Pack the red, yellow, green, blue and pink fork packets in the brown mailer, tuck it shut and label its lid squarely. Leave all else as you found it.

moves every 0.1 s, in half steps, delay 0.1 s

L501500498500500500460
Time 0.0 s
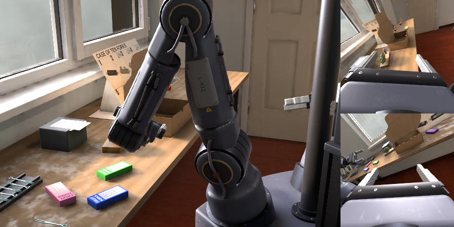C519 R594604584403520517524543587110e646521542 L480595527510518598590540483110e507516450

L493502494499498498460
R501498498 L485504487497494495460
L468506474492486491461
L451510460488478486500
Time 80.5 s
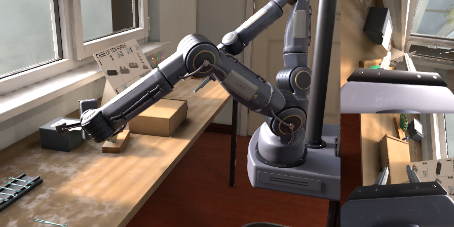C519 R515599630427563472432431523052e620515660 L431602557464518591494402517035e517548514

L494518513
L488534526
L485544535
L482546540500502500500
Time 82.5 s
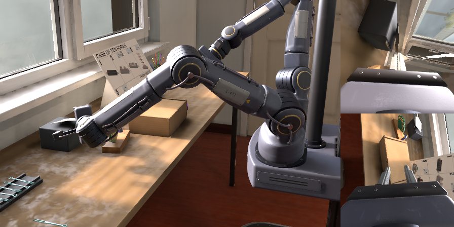C519 R517593635431565468427438530033e624516661 L425609572465516592485402511000e510556519

R486454548474506476500 L545418517506500493500
R461474532473506479500 L566426532502500499500e556422508
R440494518473506479500 L581446545
R431510507470506481500 L590460554
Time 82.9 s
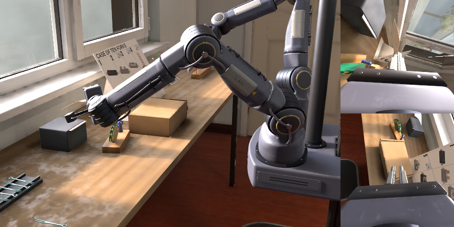C519 R512586643441568457420458543002e621515660 L435593576465513593480402507000e518543519

R432518498470506483500 L594472557500500500500
R435526495469506485500 L597480560
R439530494469506485500 L593488559500498500500
R443532494469508485500 L594492563
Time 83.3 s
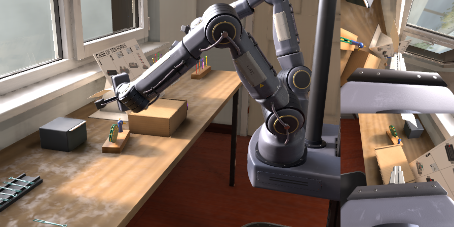C519 R497591643448565444418480554000e598516657 L455588588464513592480402506000e532530520

R450532493470508487500 L593498565
R461524499478506491500 L593506565
R472514502485504494500 L591512567500500500500
L586516567
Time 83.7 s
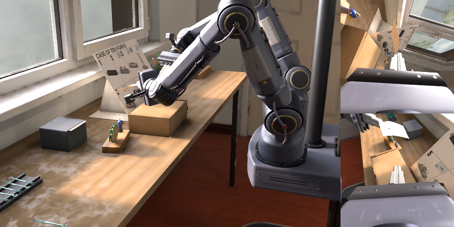C519 R486597643451558435420500559000e579524659 L477589604463513592480402506000e542523521

L582526568
L574540568
L562552566500498500500
R500500500 L538550549
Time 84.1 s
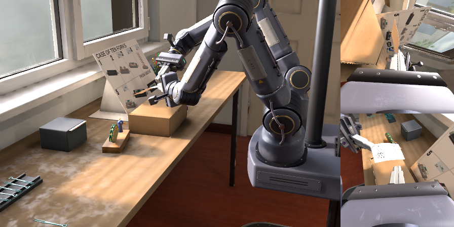C519 R486597643451558434420500560000e579524659 L492598618462513592480402506000e537525527

L516540530
L504522514
hold
hold
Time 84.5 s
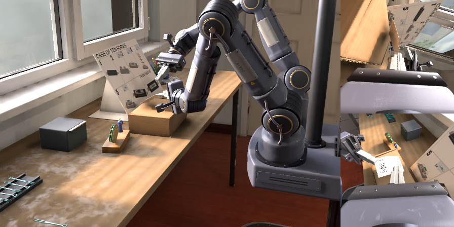C519 R486597643451558435420500560000e579524659 L494603622462513592480402506000e531528532

hold
hold
hold
L500498500
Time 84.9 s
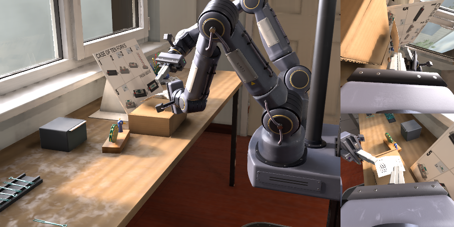C519 R486597643451558435420500560000e579524659 L494603622462513592480402506000e531528532

hold
hold
hold
R498506493 L504510499500498500500
R492514485 L509522498498496499500
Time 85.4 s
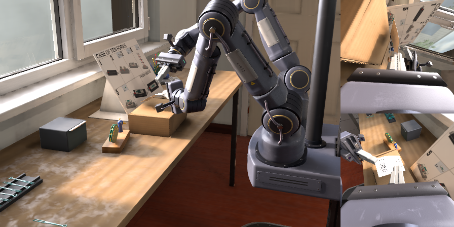C519 R486597643451558435420500560000e579524659 L494603622462513592480402506000e531528532

R485528475e472512488 L513534500
R478538468 L513538500500498500500
R475548463 L511534499
R475546463 L509520498
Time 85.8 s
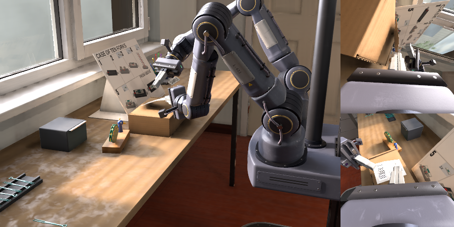C519 R482603638451558434420500560000e574526657 L496610622460514591480402506000e526531535

R482544470 L507508498
R488540478
R495538488
R499532498
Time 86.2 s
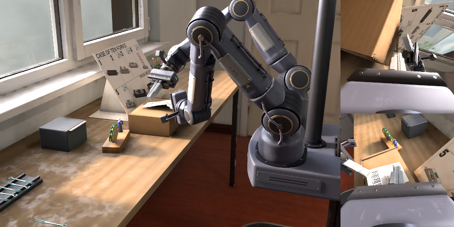C519 R478613632451558434420500560000e567531656 L497613622460514591480402506000e524533536

R502524501
R502514501
L502500501
R502512501
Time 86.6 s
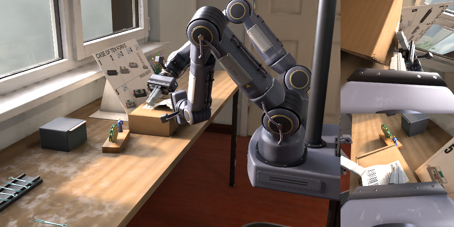C519 R477617631451557434420500560000e565533657 L497613622460514591480402506000e524533536

hold
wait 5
R504512501
hold
hold
